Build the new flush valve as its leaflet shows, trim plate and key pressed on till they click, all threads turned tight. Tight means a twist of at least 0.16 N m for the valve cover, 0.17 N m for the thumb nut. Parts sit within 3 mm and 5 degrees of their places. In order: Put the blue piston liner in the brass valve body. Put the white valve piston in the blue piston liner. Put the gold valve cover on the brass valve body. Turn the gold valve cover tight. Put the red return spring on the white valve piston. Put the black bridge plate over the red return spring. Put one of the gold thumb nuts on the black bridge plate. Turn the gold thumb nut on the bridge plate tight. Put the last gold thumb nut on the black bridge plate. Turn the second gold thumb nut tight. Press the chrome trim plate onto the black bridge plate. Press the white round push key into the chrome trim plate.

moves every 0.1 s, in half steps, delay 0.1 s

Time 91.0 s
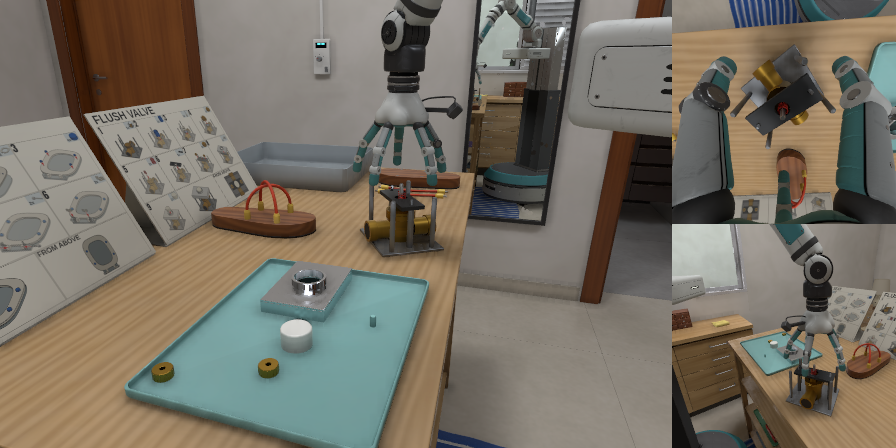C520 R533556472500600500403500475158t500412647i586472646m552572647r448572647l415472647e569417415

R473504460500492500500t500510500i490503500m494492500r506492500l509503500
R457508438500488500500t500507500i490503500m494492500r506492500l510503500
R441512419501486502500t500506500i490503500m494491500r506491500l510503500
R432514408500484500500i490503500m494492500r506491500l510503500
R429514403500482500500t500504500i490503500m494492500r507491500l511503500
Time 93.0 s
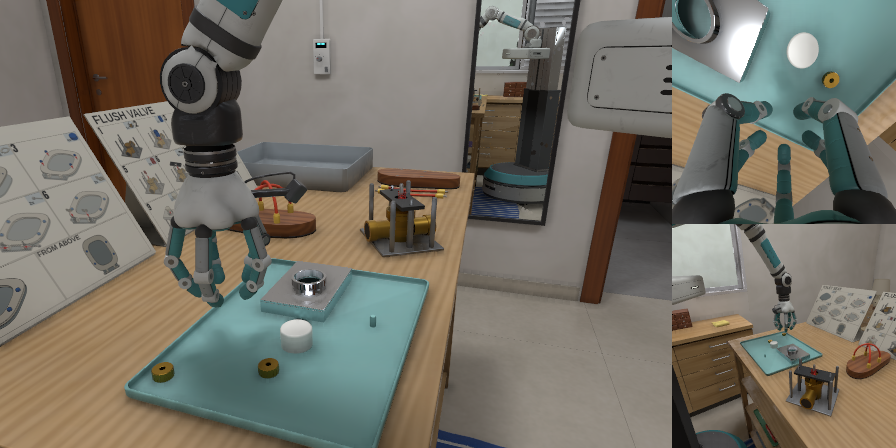C520 R463572379501600500434501425049t500466646i530491647m519526647r482526646l471490646e529430370

R445526422499486503500t500502500m500500501
R457532438498488501500m501501501
R474532463498492501500t500502499i498500499m498498499r501499499l502501499
R490528483t500506498i491503497m494492496r506492497l509503497
R498516495t500502500i501500500m500500499r500500501l499500500
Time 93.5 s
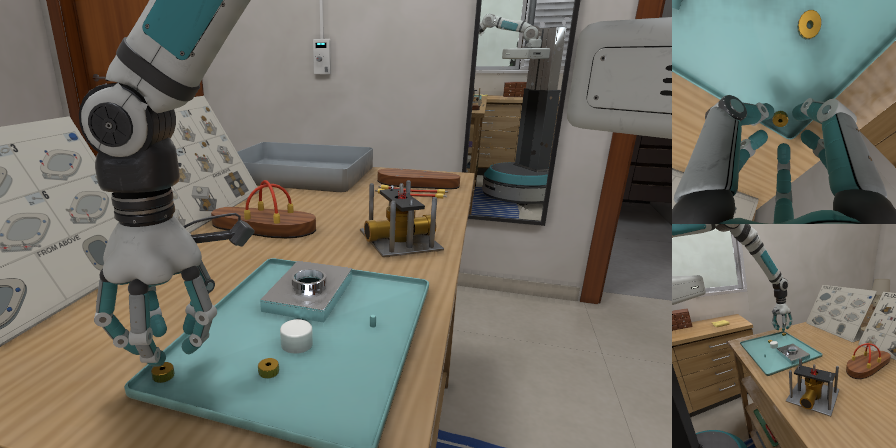C520 R450581363500600500442500419043t500468646i527491646m516523646r483523645l474491645e521444360

R501504497501500502500t500502499i497501499m498497499r502498499l503501499
Rt500499501i505498502m503504502r497504502l495498502
R504498500
R503498501
hold
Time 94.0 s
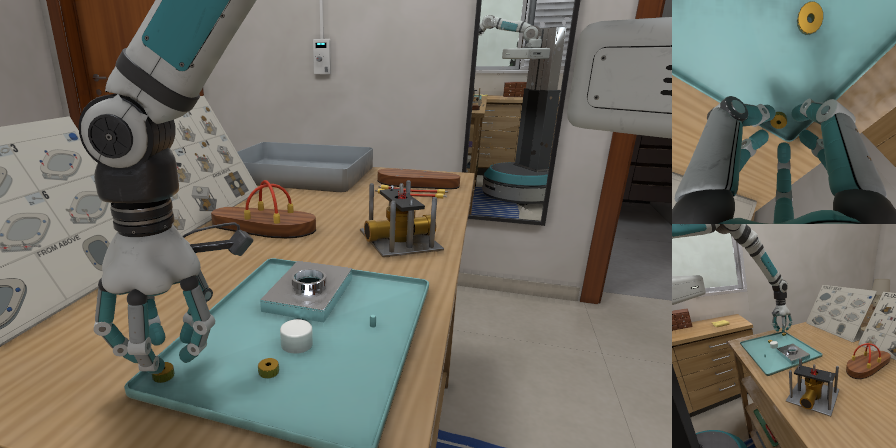C520 R450582363500600500442500419043t500469646i528491647m517524646r483524646l472491646e521445359

Ri501500500l499500500
hold
Ri499500500
R503502501t500501500i499500500
R503510503
R503522503
R503530501
R503528501
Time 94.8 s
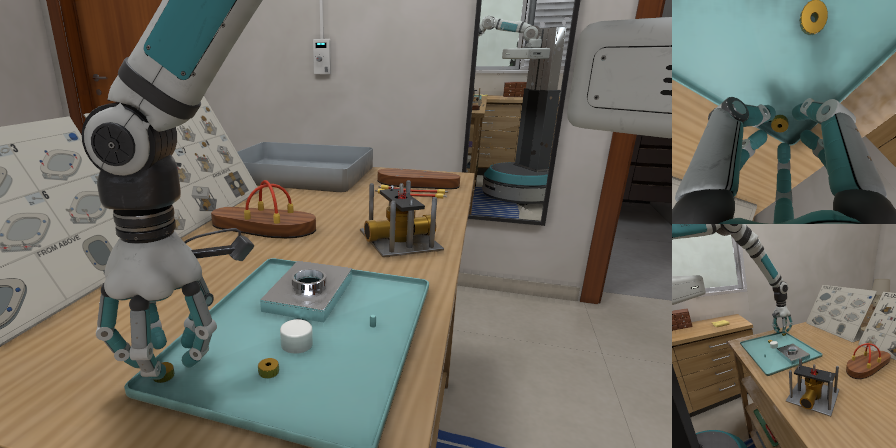C520 R450584363500600500442500419044t500470646i528490647m518524646r482524647l471490647e521447360

R504520500i499501500m500499500r501499500l501500500
R500508500t500501500
R498502501t500503499i495502498m497496498r503495498l504502498
R496498502t500507498i489503496m493491496r506491496l509504497
R496498502t500509496i487504494m492489494r507489494l511505495
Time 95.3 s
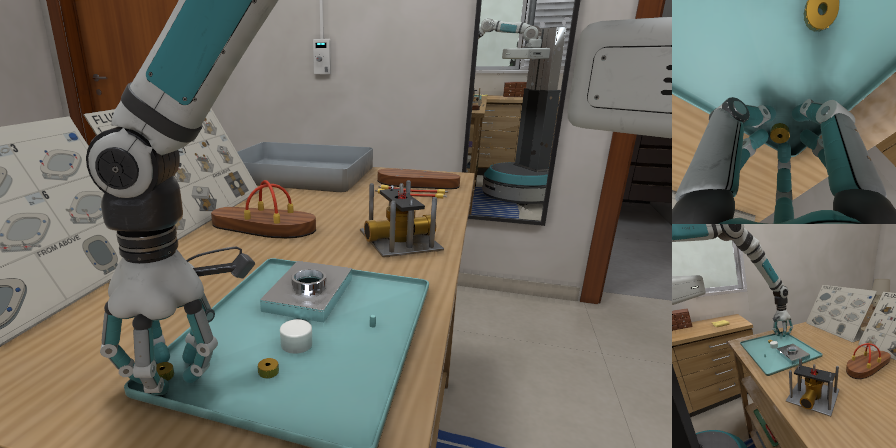C520 R450589364500600500442500419041t500471646i527491646m517523646r484523646l474490646e520451360

R496498502t500509497i488504495m492490495r508490495l512504495
R496496502t500508497i489504495m494491495r507491495l511504495
Rt500504499i493502497m496495498r504495498l507502497
Rt500499501i499500500m501501502r499500501l500500501
Rt500496502i502499502m502503503r498502502l497499502
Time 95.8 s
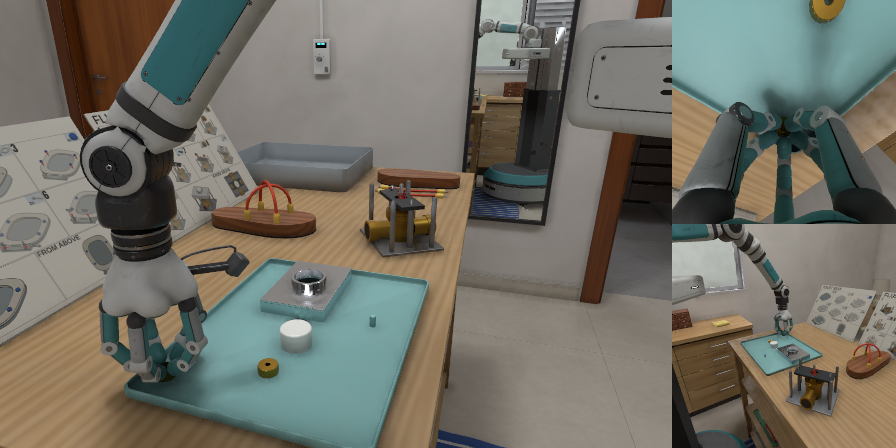C520 R448589364500600500442500419015t500482642i514495642m508512641r492512641l485495641e519452360

Rt500497501i501500501m502502502l498500501
Rt500499501i501500502l498500502
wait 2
Rt500501500i501500501r500499500l500500501
Ri501500501r501499500
Rt500501500m499500500l501500500
Rt500501500
R504490498i500500501
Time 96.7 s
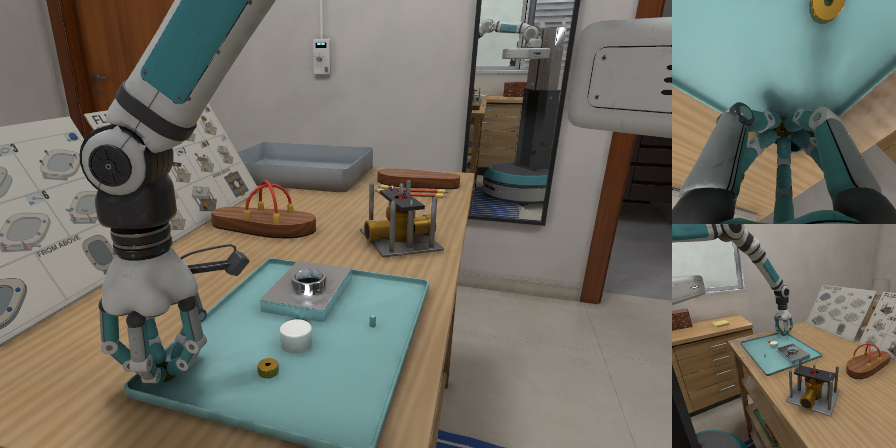C520 R448589364500600500442500419019t500480644i514495643m510514643r490513643l484495643e519452360

R505474502t500501500m500499500l501500500
R515454519500496500500t500501500i499500500m499499500r501499500l502500500
R532442542500490500500t500502499i497501499m499497499r502498499l503501499
R549448570500484500500t500496502i505499503m504505503r496505503l495498503
R564460587500480500500t500500503i502500504m502502504r498502504l498499504
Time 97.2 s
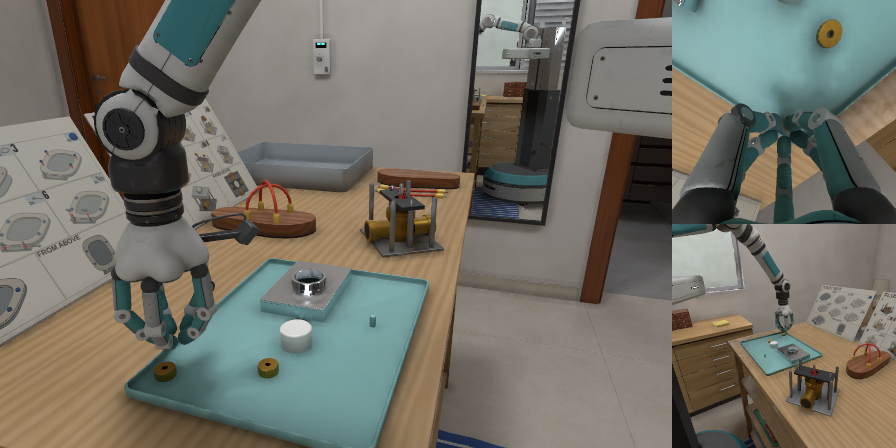C520 R452579370500600500446500416016t500482644i513496643m509512643r492512643l486495643e522444362

R571470597500478500500i501500503l499500503
R572474601500478500500t500503501i497501501m499499502r501498502l502501501
R572478601502478499500t500505500i495501500m497496500r503496500l505502500
R562480588502480499500t500506500i495501500m497496500r504495500l505502500
R538486549t500505500i495501500m496495500r504495500l505502500
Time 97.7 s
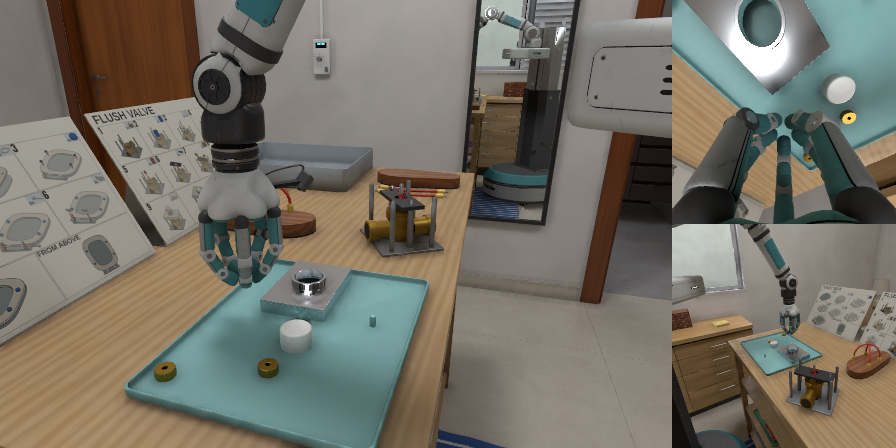C520 R470573396499600500464500407017t500484647i514496647m510513647r490513647l485495647e530430377

Rt500505500i495502500m497496500r504495500l506502500
R501498497t500506500i494502500m496495500r504495500l505502500
Rt500506499i493502501m496495499r504493500l506502499
R502498499500500500500t500507499i493502501m495493501r505493501l508503501
Rt500505498i492502499m494492500r505493499l508503500
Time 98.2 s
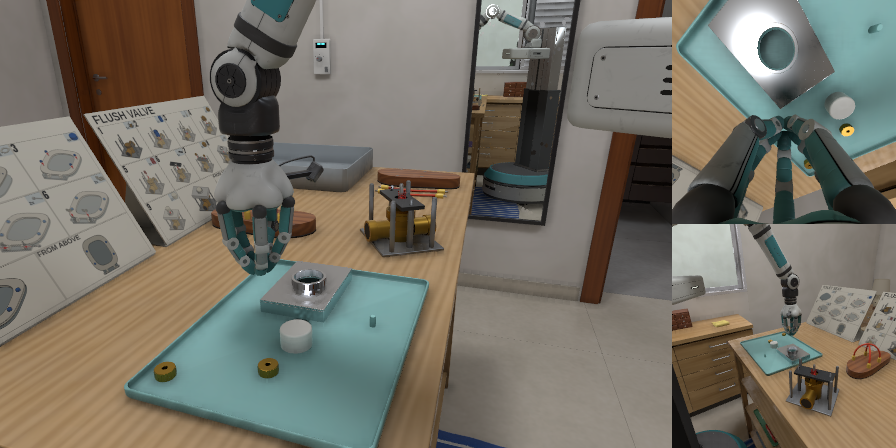C520 R473572400500600500466500406007t500489648i509497650m507510649r494509650l490497649e532428380

Rt500508496i489503495m494492494r507491494l509503494
R500498496500496500500t500505496i492502496m496494493r505493494l506502493
R496500486500490500500t500495498i504499498m502503495r497503496l495499495
R487502471500478500500t500484499i519494499m509512497r488516499l484495498
R476506456500466500500t500481499i524492499m511515498r487517497l481494498
